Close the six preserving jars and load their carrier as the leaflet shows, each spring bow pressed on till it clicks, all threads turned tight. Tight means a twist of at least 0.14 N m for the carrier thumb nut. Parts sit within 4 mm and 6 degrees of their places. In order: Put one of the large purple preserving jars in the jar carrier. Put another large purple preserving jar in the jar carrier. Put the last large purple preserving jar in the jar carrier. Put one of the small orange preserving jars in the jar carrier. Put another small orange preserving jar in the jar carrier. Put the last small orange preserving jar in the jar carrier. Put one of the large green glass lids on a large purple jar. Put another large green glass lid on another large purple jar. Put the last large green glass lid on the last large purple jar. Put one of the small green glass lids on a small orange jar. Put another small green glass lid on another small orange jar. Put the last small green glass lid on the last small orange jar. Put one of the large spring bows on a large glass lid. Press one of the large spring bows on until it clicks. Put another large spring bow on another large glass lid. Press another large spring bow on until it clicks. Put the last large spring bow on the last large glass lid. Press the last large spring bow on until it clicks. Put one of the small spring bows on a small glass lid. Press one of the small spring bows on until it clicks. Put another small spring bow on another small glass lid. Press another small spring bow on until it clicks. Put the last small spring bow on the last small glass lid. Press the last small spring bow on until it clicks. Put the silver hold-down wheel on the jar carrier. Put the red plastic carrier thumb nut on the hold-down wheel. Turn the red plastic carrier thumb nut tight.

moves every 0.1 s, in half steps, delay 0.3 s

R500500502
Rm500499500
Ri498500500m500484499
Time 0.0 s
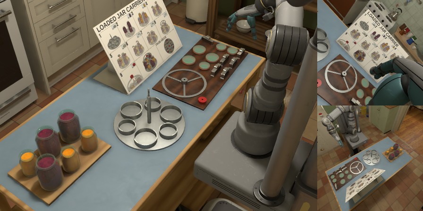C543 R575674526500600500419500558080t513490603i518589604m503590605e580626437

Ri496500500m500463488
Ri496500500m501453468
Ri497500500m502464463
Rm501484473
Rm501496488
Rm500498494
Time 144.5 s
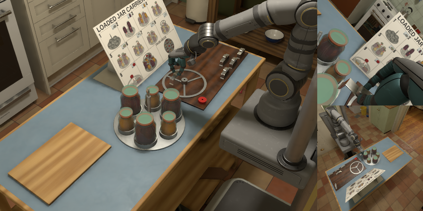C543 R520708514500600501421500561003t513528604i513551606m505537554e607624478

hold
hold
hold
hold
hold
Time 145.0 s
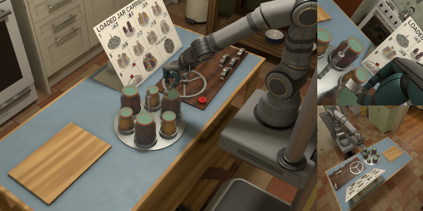C543 R516713504500600500421500562003t513528604i513551606m505537554e603624478

R500500502
hold
R500502502
R501508504
R501518504
R501526504
R500532502
R500532502
R500524500
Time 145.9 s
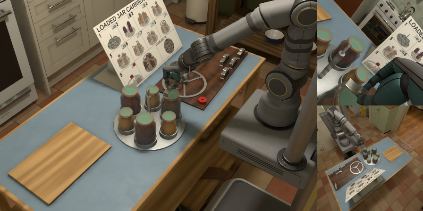C543 R516714504500600500421500562003t513528604i513551606m505537554e602624479

hold
hold
hold
hold
hold
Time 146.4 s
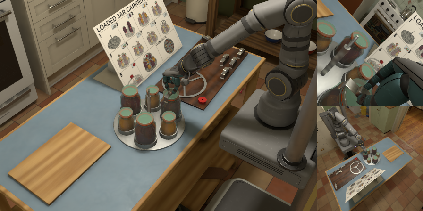C543 R516719504500600500421500562004t513528604i513551606m505537554e599624482

R500500502
Rt501507498i501492498
R500500502500498500500t500501500i500499500
Rt500499500i500501500
R500500502500500500500t500499500i500502500
R500494502t500498500i500502500
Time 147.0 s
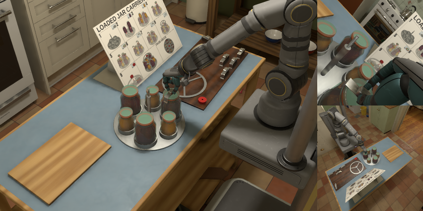C543 R516719504500600500421500562004t513527604i513551606m505537554e599624482

R502484502t500498500i500503500
R507478497t500495500i500505500m500499502
R516478490t500496500m500498504
R520486485m500500506e528500464
R522494485m500500505
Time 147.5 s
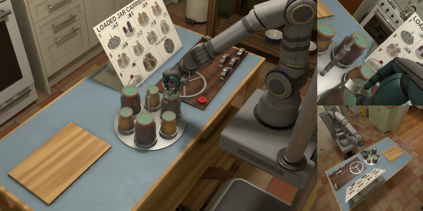C543 R516718504500600500421500562009t513524605i513554606m505537554e600624481

R516506488m500501504
R509512493
R504516499m500500502
R502514502m500500502
R502518502
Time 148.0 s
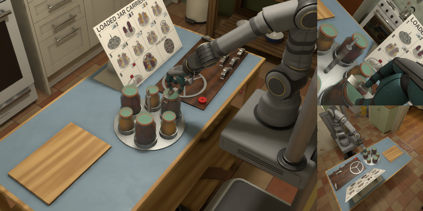C543 R519717501500600500421500562014t513521605i513558606m506536561e604624476

R502524502i500499500
R502528502
hold
R504522501i500501500
R506514501i500502501
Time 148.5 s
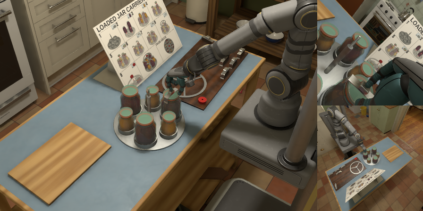C543 R519717501499600501421498562013t513521605i513557605m506536563e604624476

R506502499i500503501
R506488501i500503502
R504482501
R502482502
Ri500499500
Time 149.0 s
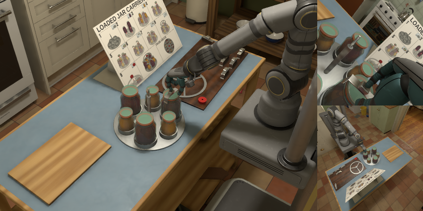C543 R519718501498600501421498562013t513521605i513557605m506536563e604624476

hold
hold
hold
hold
hold
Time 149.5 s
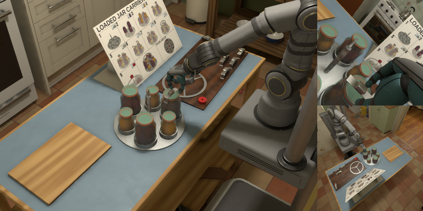C543 R520715501500600500421500562014t513521605i513558606m506536563e606624475

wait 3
R509490524
R517480549
R526476587500504500500
R528480615500506500500
R524488639500510500500
R521494649500512500500
R518498654500514500500
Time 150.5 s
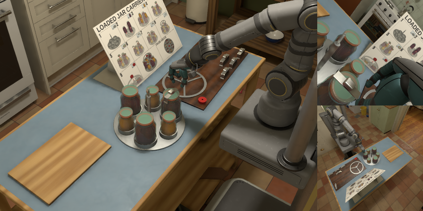C543 R522713509500600500422500562014t513521605i513558606m506536563e607624474

R518500656502516500500
R522500655502516500500
R528500654502516500500
R541500649502512500500
R556500644502508500500
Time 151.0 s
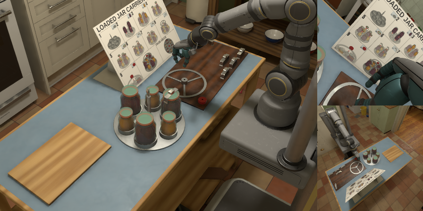C543 R526712537500600499427501569014t513521605i513558606m506536563e603624483

R578500631
R596500617502498500500
R615500600502490500500
R627504583500484500500
R633516570500478500500
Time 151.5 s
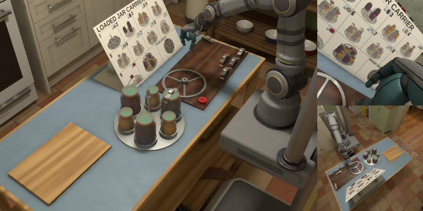C543 R535712565500600500432500574014t513521605i513558606m506536563e597625494

R633532560502474500500
R624556550502472500500
R615580543502474500500
R596600536500478500500
R576608531500482500500
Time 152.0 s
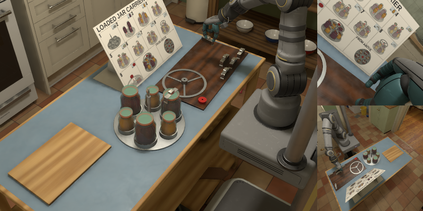C543 R560715580500600499424500565014t513521605i513558606m506536563e602627502

R553600526
R535582523502492498500
R520552515
hold
hold
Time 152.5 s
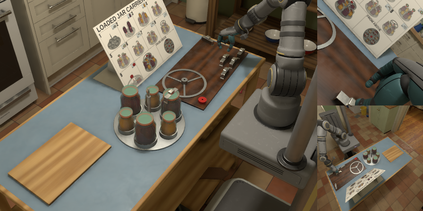C543 R576733587499600499416500555014t513521605i513558606m506536563e608633517

R500502500500500500500
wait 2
R496510499
R494518499
R494524499
R496524499
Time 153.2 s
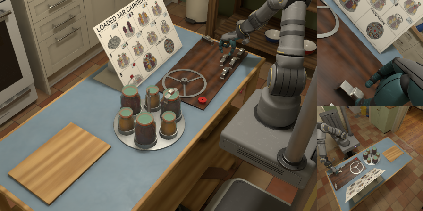C543 R578738589500600500416500554014t513521605i513558606m506536563e610637522

hold
hold
hold
hold
hold
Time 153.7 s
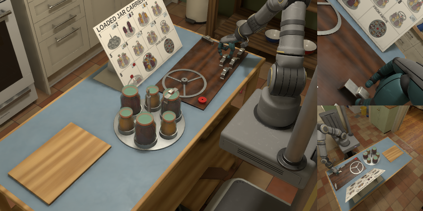C543 R578742588500600500416500554014t513521605i513558606m506536563e611639524

R500500502
Rt500506500i500493500
hold
Ri500493500
Rt500505500i501492500
Rt500502499i501496499
Rt500507498i501492497m500500499
Rt501512496i502488495m500500497
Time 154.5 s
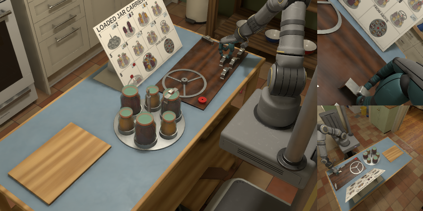C543 R578742589500600500416500554006t513525605i513552606m506536563e611639524

Rt501515495i502486495
R498490500i502487495m500500497
R498474500t501515495i502486495m500500497
R493446495
R482418487t502514496m500500497
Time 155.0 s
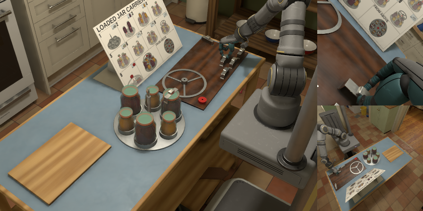C543 R578742589500600500416500554004t513526605i513550606m506536561e611639524

R465394479
R449378472
R432374466m500500497
R415380459498502500500
R400400451
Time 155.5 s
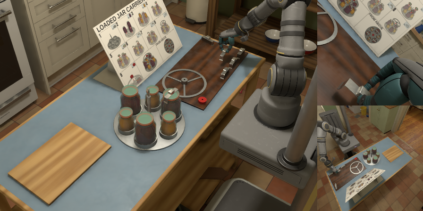C543 R576734588500600500416500554004t513527604i513550606m506537557e608634517

R385424441498504500500
R374450433m500501499
R369472428500504500500
R366488422
R366496418500504502500
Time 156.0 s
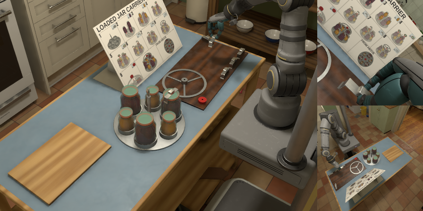C543 R559710579500600500416500555004t513527605i513550606m506537554e603626501

R369498412
R374498409500504502500
R377498403
R382498398500504502500
R386500392500504502500
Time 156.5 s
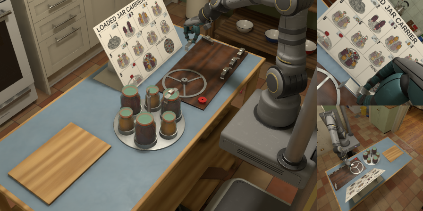C543 R536707565500600500417501556004t513527605i513550606m506538553e599625495

R391500387500504502500
R393500385500504502500
R396498384500504500500
R398498384500506500500
R398500384
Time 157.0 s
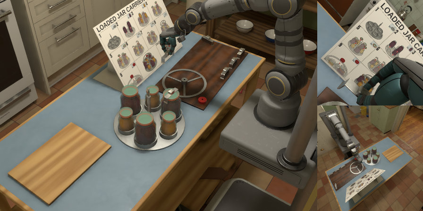C543 R511707543500600500419500558004t513527605i513550606m506538553e594626493

R397502390500506502500
R396506396
R409518414e430532498
R436536440e441530501
R464540468
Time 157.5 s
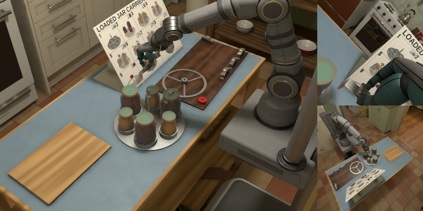C543 R491707520501600500420500560004t513527605i513550606m506538553e583628491

R486530488
hold
hold
hold
hold
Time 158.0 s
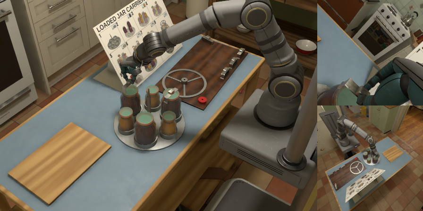C543 R478712509500600500421500561004t513527605i513550606m506538553e573633491

hold
hold
R502498502500502500500
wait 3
R501504504
R501510508
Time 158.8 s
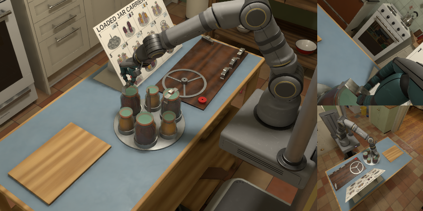C543 R478713508500600500421500562004t513527605i513550606m506538553e572634491

R501520508
R501528506
R500532502
R500532500
R500524500
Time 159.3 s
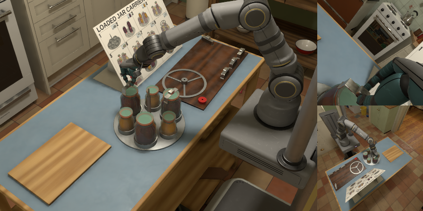C543 R478715509500600500422500562004t513527605i513550606m506538553e572634491

hold
R502504502
hold
hold
Rt502511497i502489497
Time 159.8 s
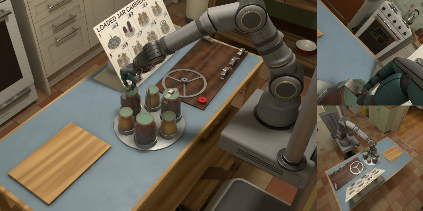C543 R478720509500600500421500562004t513527605i513550606m506538553e570635491

R502498502500498500500t501504499i501496499
Rt500499500i500501500
R500498502500500500500t500499500
R502488502t500498500i500501500
R504478499t500498500i500502500
R511474494t499494499i499507499m500500501
R518478485t499495500i499506499m500499504
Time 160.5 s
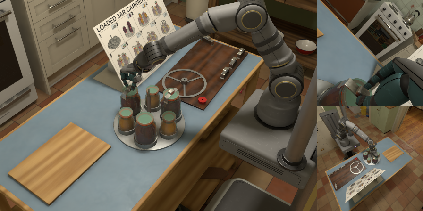C543 R478720509500600500421500561007t513525605i513552606m506538553e570635491

R521490483t500498500
R520500485i500501500m500499506
R513510492t500501500m500500503
R508514497
R502516498m499500502
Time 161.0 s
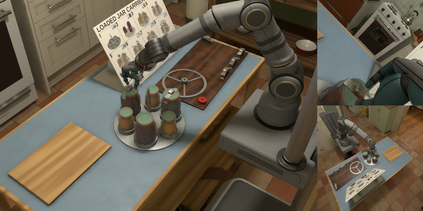C543 R480716508499600500421500562014t513520604i512558605m506537555e573633490

R502516500
R502524500
R502530500m500500502
R502532500
hold
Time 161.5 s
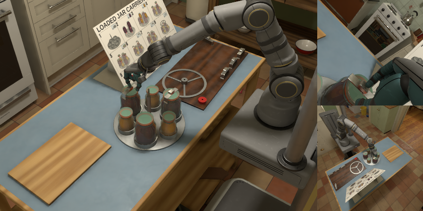C543 R482717506499600500421499562013t513521604i512558605m505536560e573633489

R502522500i501499501
R502510500497500493500
R502496500
R502482500
R502482500
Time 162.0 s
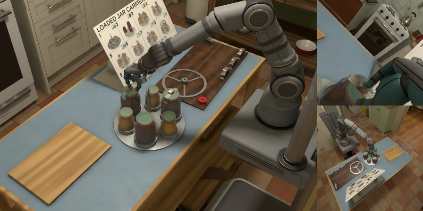C543 R482718506497600501421497562013t513521604i512558604m505536562e573633489

R502482500
Ri499500500
hold
hold
R500500502
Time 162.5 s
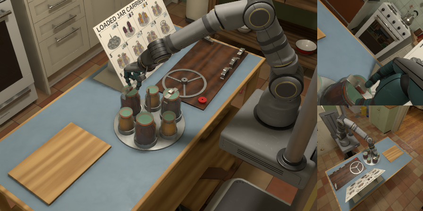C543 R482716506500600500421500562013t513521604i513557606m505536562e574632489

R506494513500504500500t500499500i500501500
R520484531500512500500
R540480560500524500500
R560482590500536500500
R575494610500544500500
R583504623500550500500
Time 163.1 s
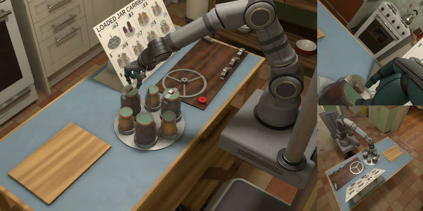C543 R483714507500600500422500563014t513520605i513558606m505536562e575632489

R586514628500552500500
R588518630500554498500
R588520630500552498500
R588520630500552498500
R588520630500552500500
